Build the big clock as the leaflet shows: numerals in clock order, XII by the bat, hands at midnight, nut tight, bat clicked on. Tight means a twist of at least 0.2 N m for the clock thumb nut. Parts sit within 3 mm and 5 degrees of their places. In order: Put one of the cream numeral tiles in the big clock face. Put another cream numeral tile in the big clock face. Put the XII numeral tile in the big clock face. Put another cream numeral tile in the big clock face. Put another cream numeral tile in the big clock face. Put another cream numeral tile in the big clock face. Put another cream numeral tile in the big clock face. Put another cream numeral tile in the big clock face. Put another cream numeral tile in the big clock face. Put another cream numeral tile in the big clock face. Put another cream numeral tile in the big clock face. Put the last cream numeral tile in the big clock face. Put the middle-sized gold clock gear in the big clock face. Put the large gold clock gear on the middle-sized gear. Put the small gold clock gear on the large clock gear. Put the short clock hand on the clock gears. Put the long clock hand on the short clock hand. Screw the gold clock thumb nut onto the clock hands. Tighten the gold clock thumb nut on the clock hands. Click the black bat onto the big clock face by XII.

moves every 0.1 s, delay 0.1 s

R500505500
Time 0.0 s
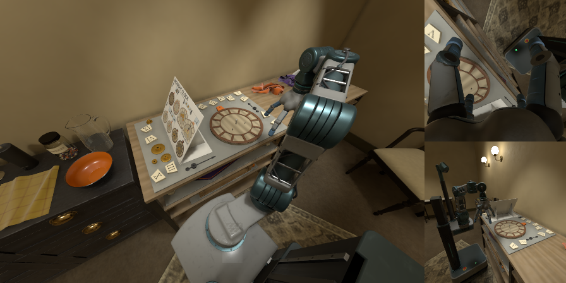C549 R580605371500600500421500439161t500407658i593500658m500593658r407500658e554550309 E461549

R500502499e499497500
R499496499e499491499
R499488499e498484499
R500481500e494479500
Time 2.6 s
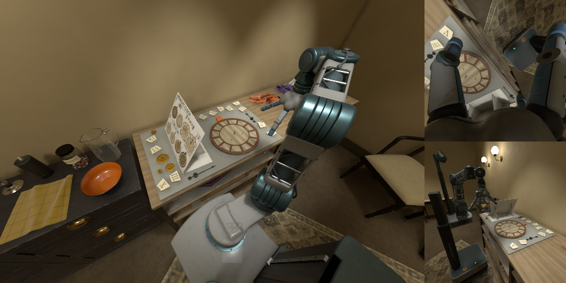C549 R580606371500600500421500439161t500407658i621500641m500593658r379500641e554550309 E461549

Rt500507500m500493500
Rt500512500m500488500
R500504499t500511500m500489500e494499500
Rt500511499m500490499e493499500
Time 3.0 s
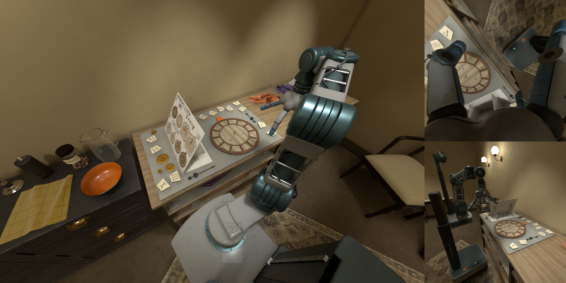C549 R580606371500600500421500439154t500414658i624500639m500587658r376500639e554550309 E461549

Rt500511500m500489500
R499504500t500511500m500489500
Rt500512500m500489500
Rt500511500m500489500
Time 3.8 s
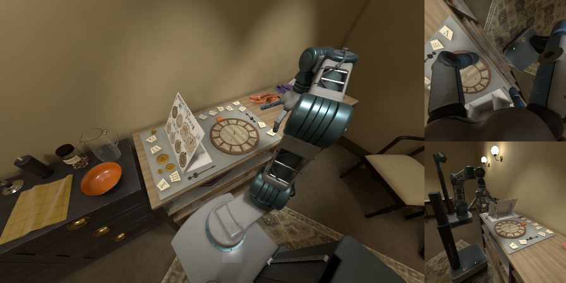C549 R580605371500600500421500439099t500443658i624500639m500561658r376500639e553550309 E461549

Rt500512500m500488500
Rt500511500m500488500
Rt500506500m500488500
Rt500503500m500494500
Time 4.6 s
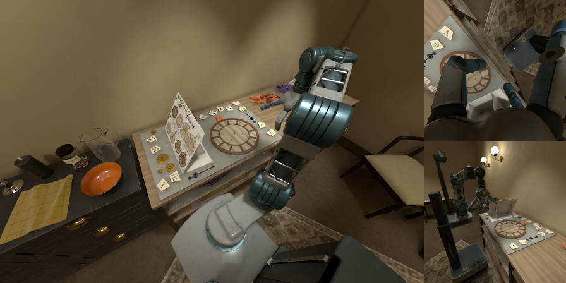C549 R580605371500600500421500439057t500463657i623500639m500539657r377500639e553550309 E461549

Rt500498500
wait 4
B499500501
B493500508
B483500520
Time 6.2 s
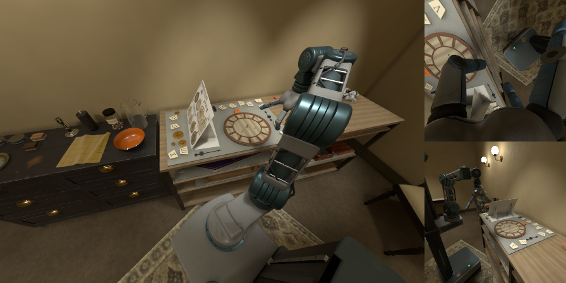C549 R580605371500600500421500438059t500462657i624500638m500539658r376500638e552550309 E461549

B438496572
B443496564
B450497556
R500505500 B458498548
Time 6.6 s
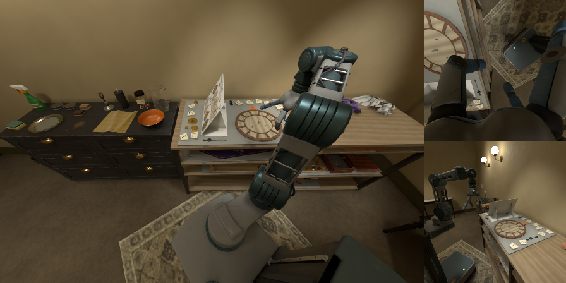C549 R580605371500600500421500439059t500462657i624500638m500539658r376500638e552550310 E461549

B467498536
B478499525
B489499511
R500505501 B494499497
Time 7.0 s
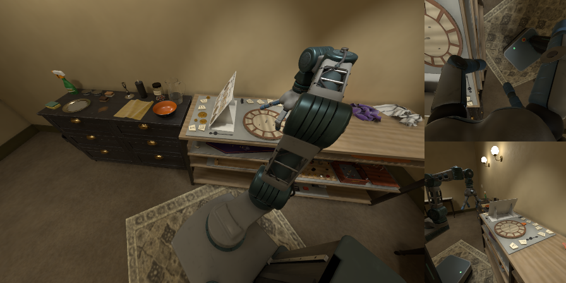C549 R580605372500600500421500439059t500462657i624500638m500539658r376500638e552550310 E461549

R500505500 B488499486
B477500472
R502504496 B465501457
R502505497 B456502445
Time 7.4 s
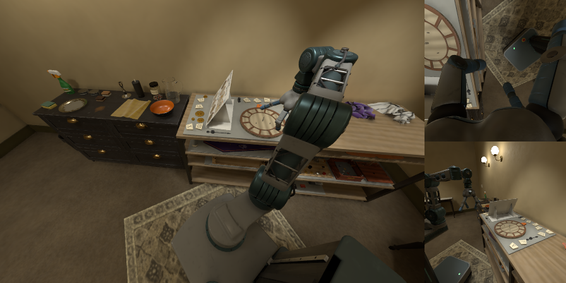C549 R580605371500600499421500438059t500462657i624500638m500539658r376500638e553550309 E461549

R501505498 B448503437
B441504429
B437504424
R501504498 B435505422
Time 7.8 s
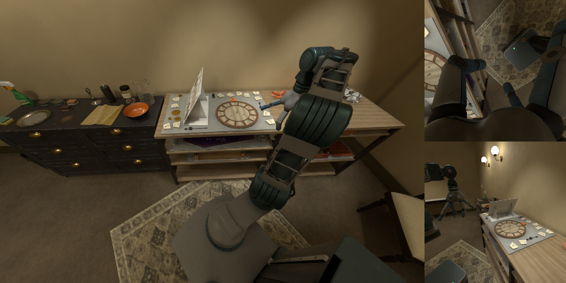C549 R580605371500600499421500439059t500462657i624500638m500539658r376500638e552550309 E461549

B434505422
B436505426
B441504432
B447504439
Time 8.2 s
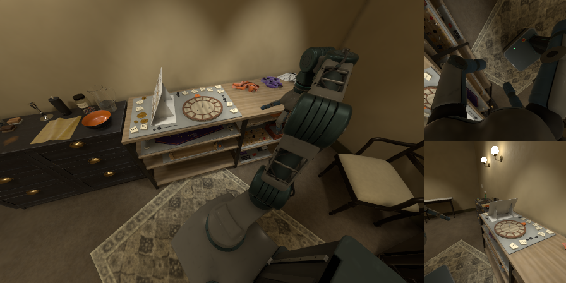C549 R580605371500600500421499439059t500462657i624500638m500539658r376500638e552550309 E461549

B455503449
R498504500 B464502461
B475501474
R497504502 B487501486
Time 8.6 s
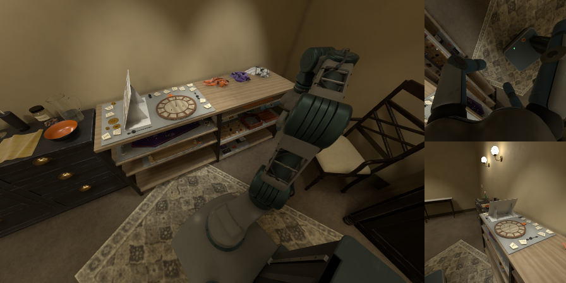C549 R580605371499600500421500439059t500462657i624500638m500539658r376500638e552550310 E461549

B498501494
R498505502 B509501490
B521501478
B531500463
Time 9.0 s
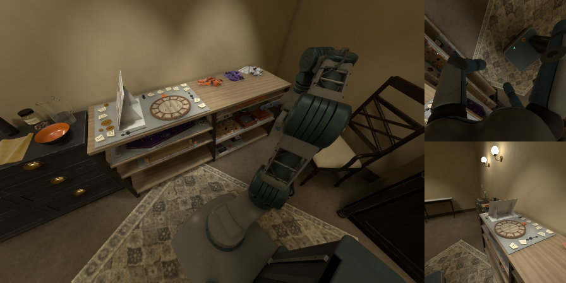C549 R580605371499600500421500438059t500462657i624500638m500539658r376500638e552550310 E461549

B540499450
R500504499 B548498441
B555497435
B561496429
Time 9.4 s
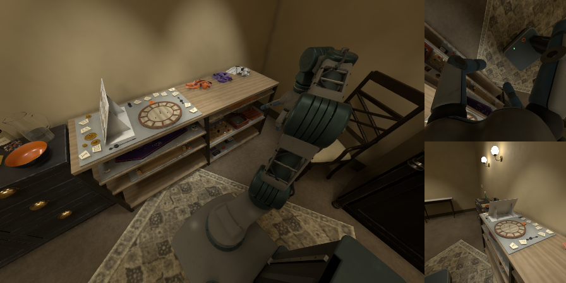C549 R580605371500600500421500439059t500462657i624500638m500539658r376500638e552550310 E461549

R500505500 B565496425
B567495424
B567495423
R501505500 B566495425
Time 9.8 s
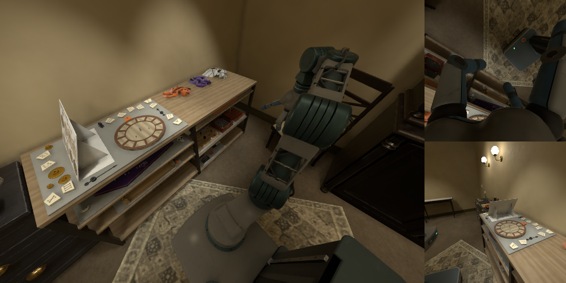C549 R580605371500600500421500438059t500462657i624500638m500539658r376500638e552550309 E461549

B563495430
B558496435
B551497444
B543497453
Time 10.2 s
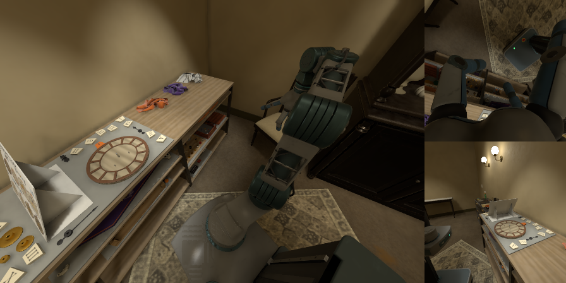C549 R581605371500600500421500439059t500462657i624500638m500539658r376500638e552550309 E462549

B535498462
R500504499 B525498474
R499504500 B514499487
R499504499
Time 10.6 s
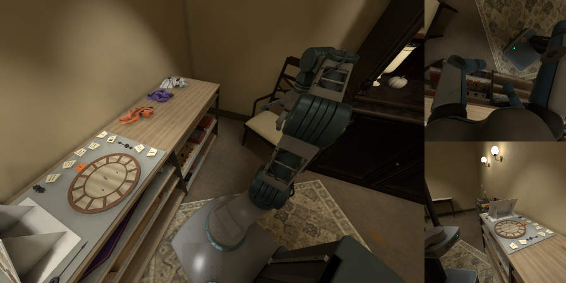C549 R580605371500600500421500439059t500462657i624500638m500539658r376500638e552550309 E461549

hold
hold
hold
B500500500
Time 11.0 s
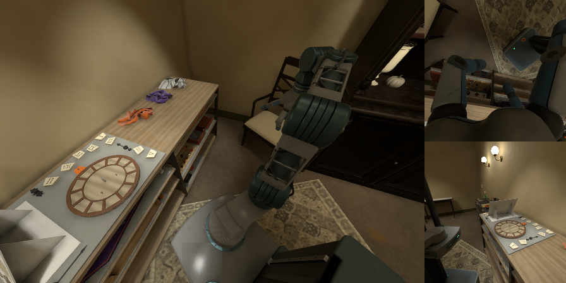C549 R580605371500600500421500439059t500462657i624500638m500539658r376500638e552550309 E461549

B505500505
B515500517
B527501532
R497505502 B539502548
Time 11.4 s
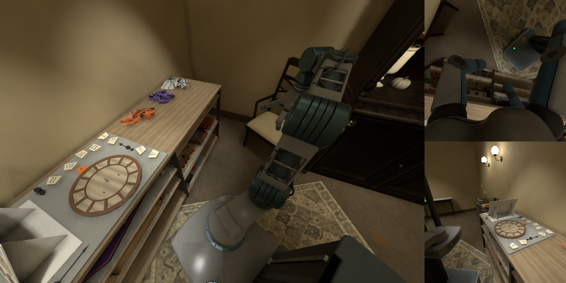C549 R580605371499600500421500439059t500462657i624500638m500539658r376500638e553550308 E461549

B549503558
R498504501 B556504564
R498504501 B561504570
B564505572
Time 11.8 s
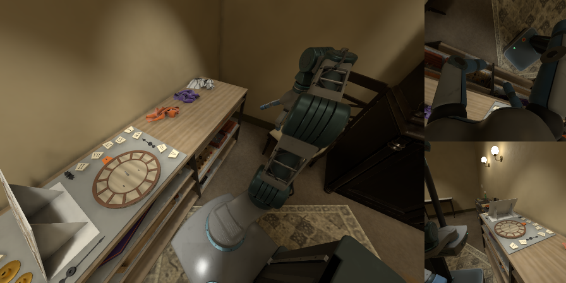C549 R580606371499600500421499439059t500462657i624500638m500539658r376500638e554550306 E461549

B564505571
B561504567
B555504559
B547503552
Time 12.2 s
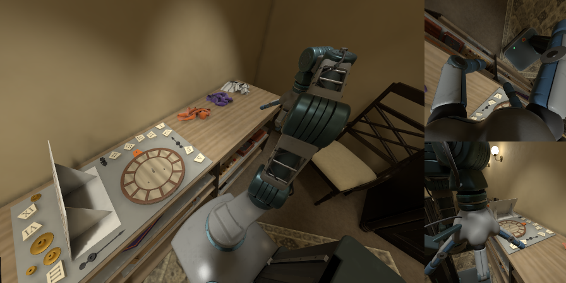C549 R580605371500600500421499438059t500462657i624500638m500539658r376500638e552550309 E461549

B537502540
R501504498 B526501526
B514501513
R502505497
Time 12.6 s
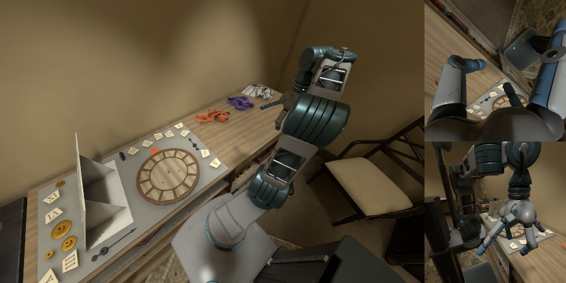C549 R580605371500600499421500439059t500462657i624500638m500539658r376500638e553550308 E461549

hold
hold
hold
hold
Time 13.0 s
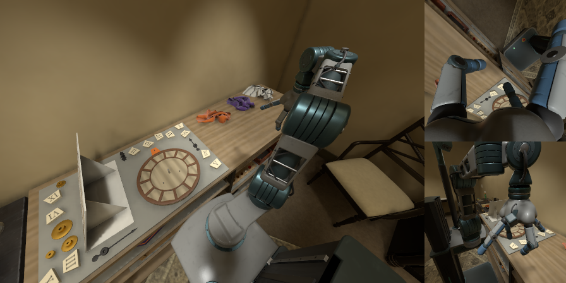C549 R580605371500600500421500439059t500462657i624500638m500539658r376500638e552550309 E461549

hold
B500500500 E503500
E520503
E550507
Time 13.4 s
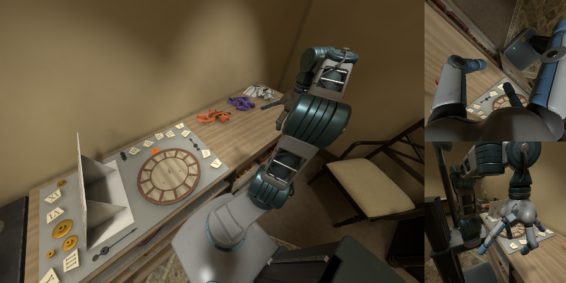C549 R581605370500600500421500439059t500462657i624500638m500539658r376500638e552550309 E462549

E584511
E612515
E626517
E624517
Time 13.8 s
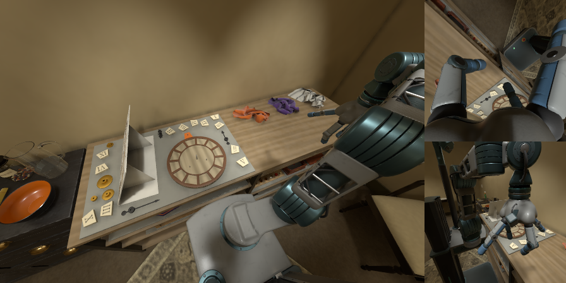C551 R625604333500600500404500471059t500462657i624500638m500539658r376500638e576549285 E483551

E606514
E574510
hold
hold
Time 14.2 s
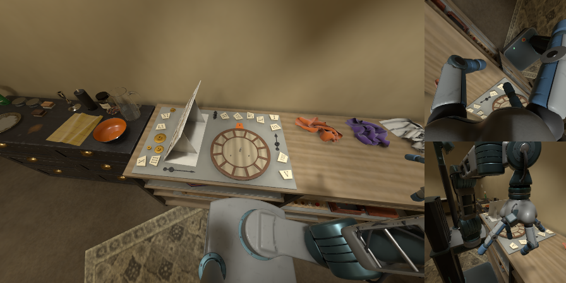C555 R655603271500600500401500514059t500462657i624500638m500539658r376500638e591548249 E508555

hold
hold
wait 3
B501500500
B504500500
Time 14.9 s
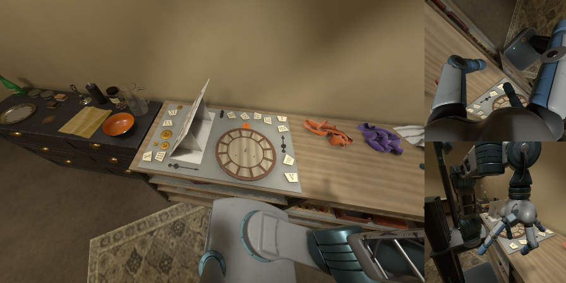C555 R656603266500600500402500518059t500462657i624500638m500539658r376500638e591548245 E510555

B505500500
hold
hold
hold
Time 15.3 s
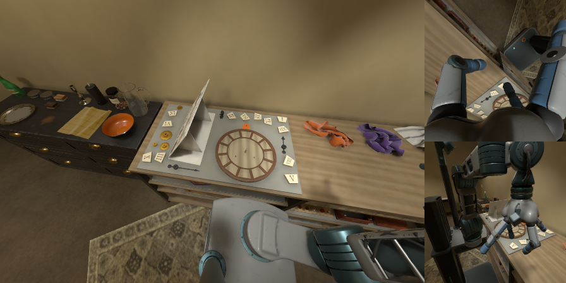C555 R656603265500600500402500518059t500462657i624500638m500539658r376500638e591548245 E510555

hold
hold
hold
hold
R499507507501501500500
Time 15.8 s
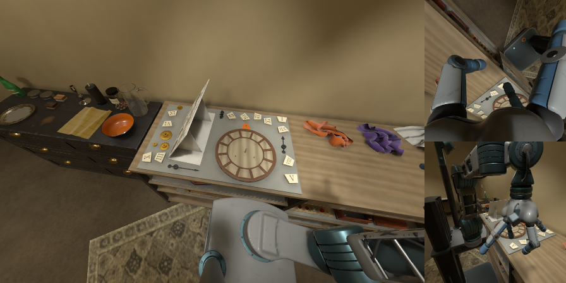C555 R656603266500600500402500518059t500462657i624500638m500539658r376500638e591548245 E510555

R498515525502502501500
R494527552504505503500
R486540580506508505500e511502522
R472551599505511506500e512502530
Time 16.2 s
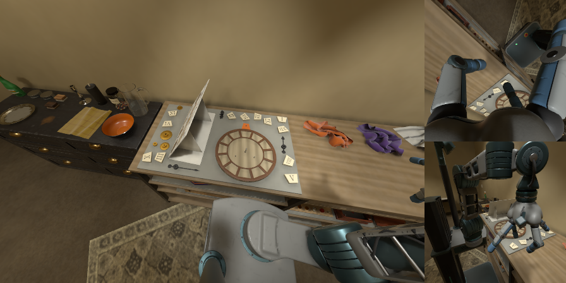C555 R656606273498600503402498520059t500462657i624500638m500539658r376500638e593548249 E510555

R455560606503513507500e510503538
R439565602499514505500e505503545
R429566588497514502500e498504547
R426564567495513498500e490504545
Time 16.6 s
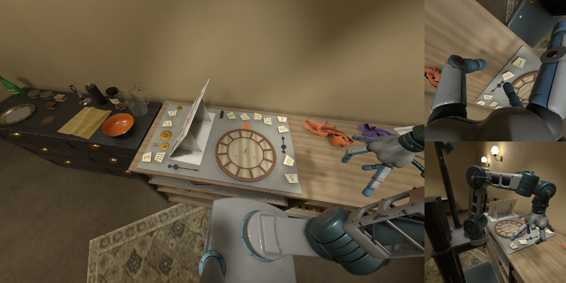C555 R639631318489599507408487538059t500462657i624500638m500539658r376500638e597550264 E510555

R432557546495510495500e486503540
R445546528496507493500e484502531
R461532515498504493500
R478519507500502495500
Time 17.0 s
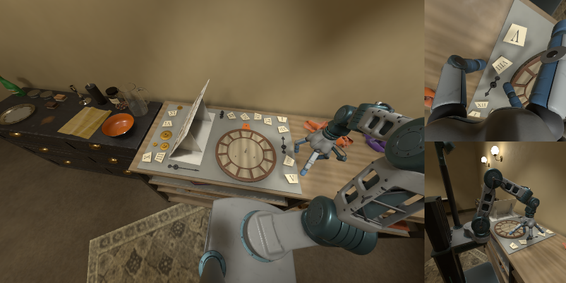C555 R612655339495600500415496552059t500462657i624500638m500539658r376500638e593552282 E510555

R491508502
R498503500
R500501500500500500500
hold
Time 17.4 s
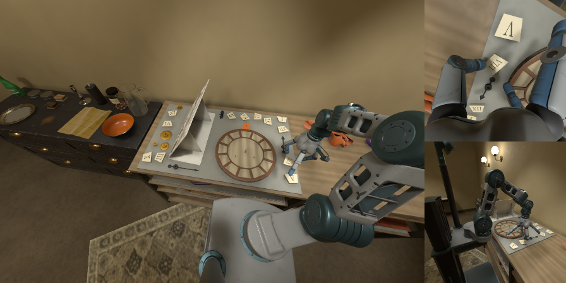C555 R607659341500600500416500554059t500462657i624500638m500539658r376500638e591552286 E510555

hold
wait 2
R500502500
hold
hold
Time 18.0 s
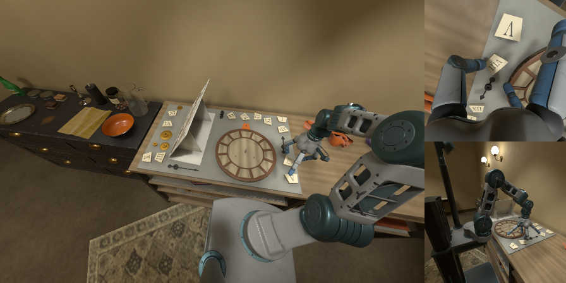C555 R607660341500600500416500554059t500462657i624500638m500539658r376500638e591552286 E510555

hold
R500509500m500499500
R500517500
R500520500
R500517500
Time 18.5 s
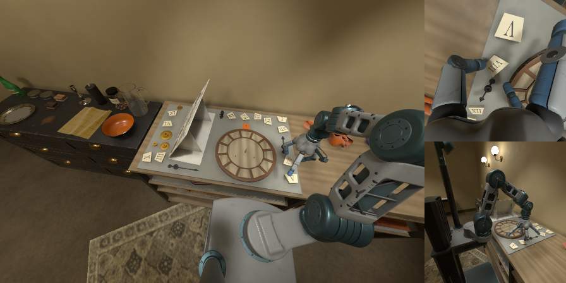C555 R607663341500600500416500554058t500462657i624500638m500538658r376500638e591553288 E510555

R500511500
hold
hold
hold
